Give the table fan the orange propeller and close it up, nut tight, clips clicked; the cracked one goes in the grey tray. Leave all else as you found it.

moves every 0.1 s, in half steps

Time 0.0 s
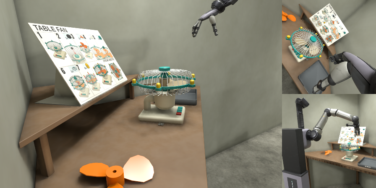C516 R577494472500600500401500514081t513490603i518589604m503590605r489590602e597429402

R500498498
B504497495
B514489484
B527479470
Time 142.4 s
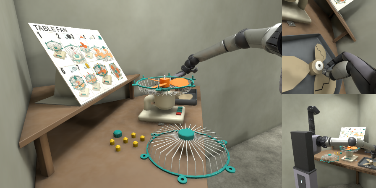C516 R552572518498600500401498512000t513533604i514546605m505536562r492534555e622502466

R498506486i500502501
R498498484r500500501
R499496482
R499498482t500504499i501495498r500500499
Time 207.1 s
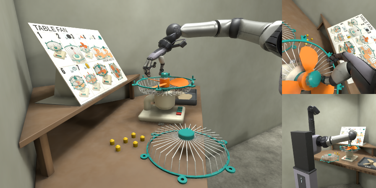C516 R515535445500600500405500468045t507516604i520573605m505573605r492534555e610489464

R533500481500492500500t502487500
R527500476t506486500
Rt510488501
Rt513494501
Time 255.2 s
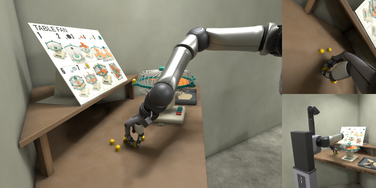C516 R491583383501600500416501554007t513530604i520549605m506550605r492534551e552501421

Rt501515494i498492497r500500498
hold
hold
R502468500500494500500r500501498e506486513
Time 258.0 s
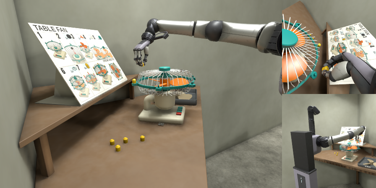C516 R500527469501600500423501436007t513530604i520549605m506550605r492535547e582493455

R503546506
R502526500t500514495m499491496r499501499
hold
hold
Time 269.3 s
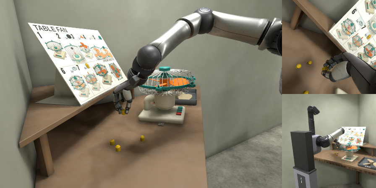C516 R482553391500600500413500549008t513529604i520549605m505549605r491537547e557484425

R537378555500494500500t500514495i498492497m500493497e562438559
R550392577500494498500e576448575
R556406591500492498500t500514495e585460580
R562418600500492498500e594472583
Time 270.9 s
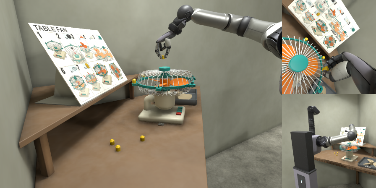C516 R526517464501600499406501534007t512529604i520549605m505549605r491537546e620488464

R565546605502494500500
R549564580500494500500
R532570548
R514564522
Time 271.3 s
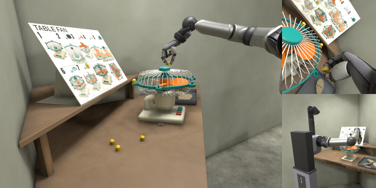C516 R534528477500600499405501531007t512529604i520549605m505549605r491537546e629499465

R505550505
R500528500502498500500
hold
hold
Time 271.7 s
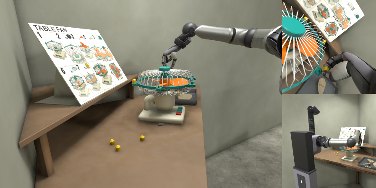C516 R535533478501600500405501530007t512529604i520549605m505549605r491537546e630502465

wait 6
R498500498
hold
hold
hold
R500508498
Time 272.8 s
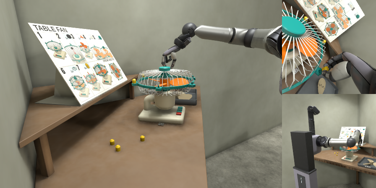C516 R534533478501600500405501530007t512529604i520549605m505549605r491537546e630501465

R499516496
R499522496
R499522496
R500518498
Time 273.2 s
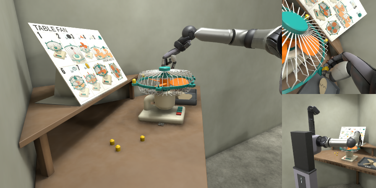C516 R534537478501600500405501530007t512529604i520549605m505549605r491537546e630502465

R500516498
hold
hold
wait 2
R500500498t500507498i499496499m500496499
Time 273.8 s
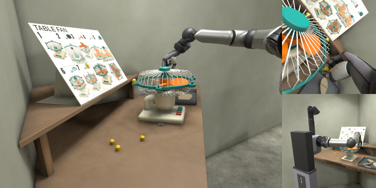C516 R534539478501600500405501530007t512529604i520549605m505549605r491537546e630503465

Rt501500500i500500501m500499500
Rt500499500i500501500m500501500
R500494498t500498500i500503500m500503500
R500478498t500497500i500504499m500504500
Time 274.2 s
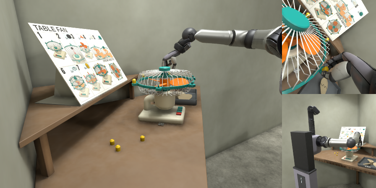C516 R534539478501600500405501530011t513527604i520551606m504551606r491537546e630503465

R496462499t500495500i500506500m500506500r500499502
R484464504i500505500r500498505
R471478508t500498500m501503500r500498505
R471500508t500499500r500498505
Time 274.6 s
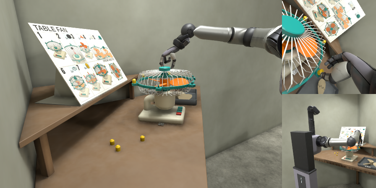C516 R532534478501600500405501530021t513523604i520556606m505556606r491535551e628500465

R479518505r500499504
R490526502r500500503
R498526500
R500532500r500500501
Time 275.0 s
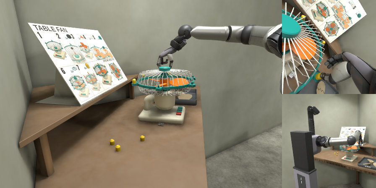C516 R530535479500600500404500530023t512522604i520557606m505557606r491534555e626498465

R498536502
R498536502t501500501
hold
hold
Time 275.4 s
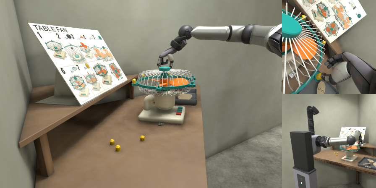C516 R530535479500600500404500530022t511522604i520557606m505557606r491534555e625497465

R498506502500502498500t502498502i500501500m500501500
R498474498500506498500t503498502
R488438476500510500500
R478408447500512502500e477468497
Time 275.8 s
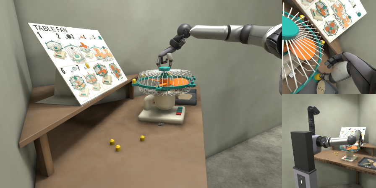C516 R529533479502600499405502532025t513520605i520558606m505558606r491534555e625496465

R470408411500514502500t500500499e465454495
R461428391500514502500t499500499e454450493
R456452381500514500500
R453470376500514500500
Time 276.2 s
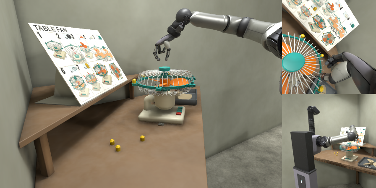C516 R523519462501600500408501540025t513520605i520558606m505558606r491534555e618488464

R452486372500514500500
R452498370500516500500
R452508370500516500500e416446464
R452516370500516500500e411452459
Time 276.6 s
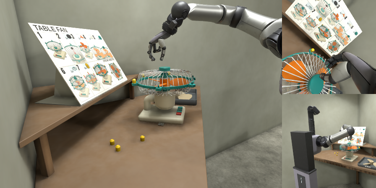C516 R515518441501600500412501548025t513520605i520558606m505558606r491534555e605477459

R454526371500514500500
R454534373500514500500
R455544375500514502500
R455552379498514502500e400482430
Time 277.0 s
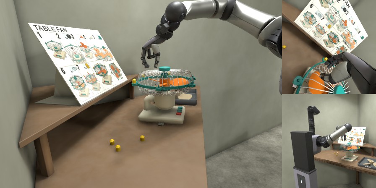C516 R508522422501600500416501554025t513520605i520558606m505558606r491534555e589470450

R458564385498514502500e400498428
R461574393498514500500e402512428
R465588404500514500500e408524427
R469600416500514500500e414534428
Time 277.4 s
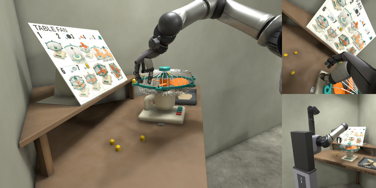C516 R500535401501600499422501562025t513520605i520558606m505558606r491534555e572471437

R478614435500514502500e424548437
R485624454500516502500e436556449
R494630475500516502500e446564462
R498628488500514500500e455568468
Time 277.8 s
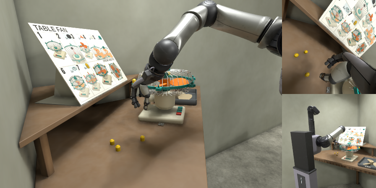C516 R497556392501600500428501569025t513520605i520558606m505558606r491534555e560479427

R501610496500510500500e466560477
R502586498500508500500e478550485
R502560498500506502500
R502544498
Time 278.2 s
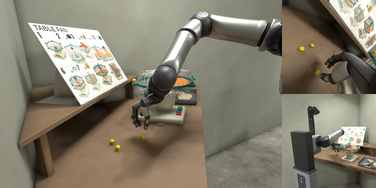C516 R497572392501600500432501573025t513520605i520558606m505558606r491534555e555489424

R502526498
hold
hold
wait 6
R502498502
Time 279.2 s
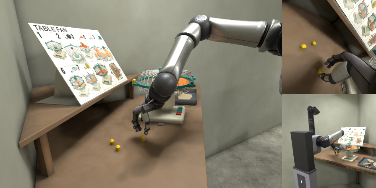C516 R497576392500600500432500573025t513520605i520558606m505558606r491534555e554491423

hold
hold
hold
hold
R500516498
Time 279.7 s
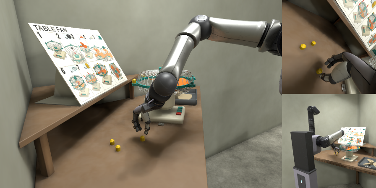C516 R497576392500600500432500573025t513520605i520558606m505558606r491534555e555490423

R500532500
R502540500
R502536500
R502522500
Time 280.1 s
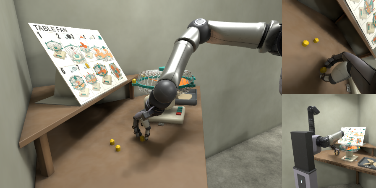C516 R497582392500600500432500573025t513520605i520558606m505558606r491534555e554494422

hold
hold
hold
Rt500505500i500495500m500495500
R500498498t500510500i500494500m500494500
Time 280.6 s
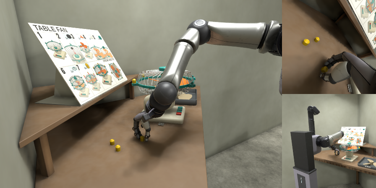C516 R497583393500600500432500573020t513522605i520555606m505555606r491534555e553495422

Rt500505500i500494500m500494500
Rt500505500i500494500m500494500
Rt500503499i500497499m500497499
Rt500509497i499495498m500496498r500500498
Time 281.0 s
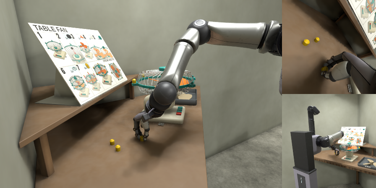C516 R497583392500600500432500573010t513527605i520550606m505550605r491534555e553495422

R502500498t501511497
Rt501511496i499495498m499496498r500500497
Ri499494498
Rt501511497i499493498m500494498r500500498
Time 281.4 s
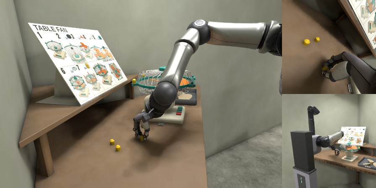C516 R497583392500600500432500573008t513530604i520550605m505549605r491534552e553495422

Rr500500498
Rt501511497i498493498r500500498
Rt502512496r500500498
Rm499495497r500501498
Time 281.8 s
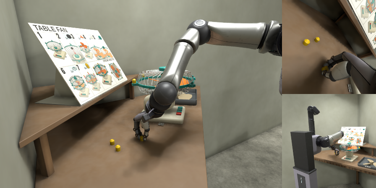C516 R497583392500600500432500573008t513529604i520550605m506549605r491534550e553495422

Rr500501498
R500480498500502500500
R500448498500504500500
R502412498500508500500m500495498r500501499e516452514
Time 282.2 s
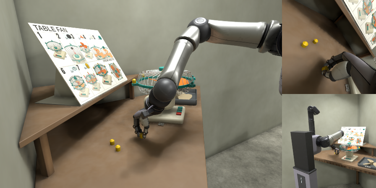C516 R497578392500600500433500574008t513530604i520550605m505549605r491535548e554493422

R502382500500512500500e523438517
R502364500500514500500e526432514
R502356502500516500500t501514495i499491497m500494497r500501499e530428510
R509356505500516500500t501515494e534430511
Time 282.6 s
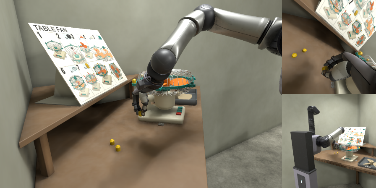C516 R497556393500600499439500580007t513530604i520550605m505549605r491536547e558482425

R518358513500516498500e541432516
R530364526500516498500m500493497e550434525
R545372542500516498500e560440535
R561386555502516500500e570448550
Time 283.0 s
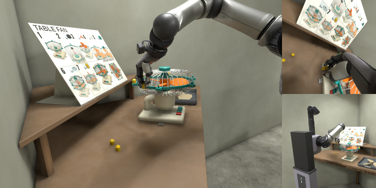C516 R502533398500600499447501585007t512530604i521550605m505549605r491536546e566470428

R575402569502516500500
R585422580500516500500
R592440589500516498500
R597456594500516498500e603498575
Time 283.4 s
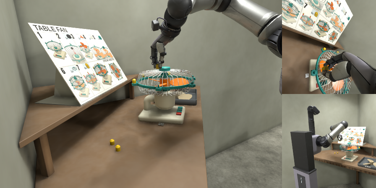C516 R516520412500600499455501589007t512530604i521550605m505549605r491536546e581464440

R602470596502516498500e607514577
R602484598502516500500e609530576
R604498599502516500500e612542570
R604508599500516498500e615558567
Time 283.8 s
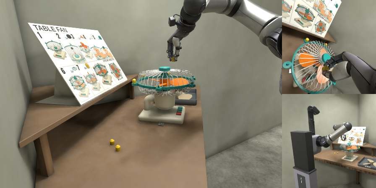C516 R534517429499600499463500593007t512530604i521550605m505549605r491536546e599468453

R604518597500518498500e615576561
R602528596500518498500t503514495i498491497e613596554
R597540594502516498500
R585550582502514498500
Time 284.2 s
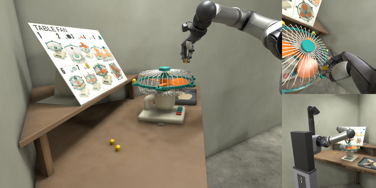C516 R551522445500600499472501596007t513530604i521550605m505549605r491536546e619482462

R568558564502514500500
R545558542
R523552521
R507538507502504498500
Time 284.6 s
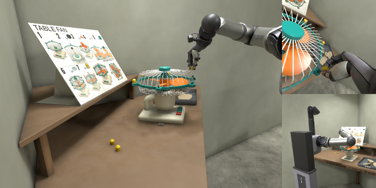C516 R558530452499600499477501597007t513530604i521550605m505549605r491536546e629499465

hold
hold
R500502498500500500500
R500500498
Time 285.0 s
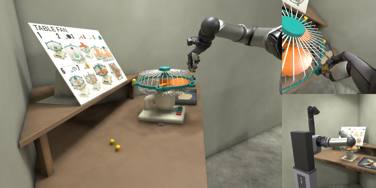C516 R558533453500600499478501598007t513530604i521550605m505549605r491536546e630499465

hold
hold
Ri497490496m499494497
hold
hold
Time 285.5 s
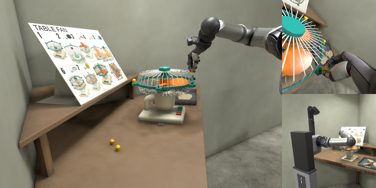C516 R558533452500600499478501598007t513530604i520550605m505549605r491536546e630500465

hold
hold
hold
R497500496
hold
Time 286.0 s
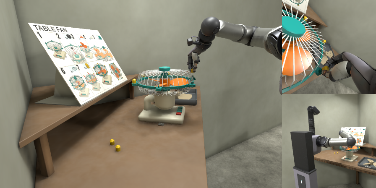C516 R558533452500600499478501598007t513530604i519550605m505549605r491536546e630500465

hold
R500498498
Rt501514495i499490496
hold
R500504498
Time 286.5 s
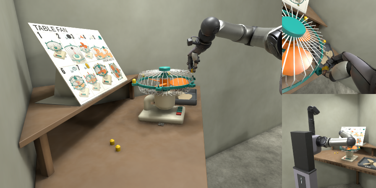C516 R558533452500600499478501598007t513530604i520550605m505549605r491536546e629499465

R500512498
R500518498
R500522498
R500520498
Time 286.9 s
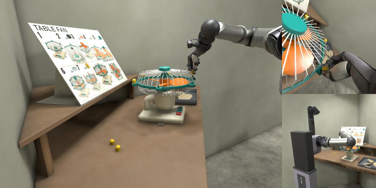C516 R558536452500600499478501598007t512530604i520549605m505549605r491536546e630500465

R500518498
R500512498
R500506498
hold
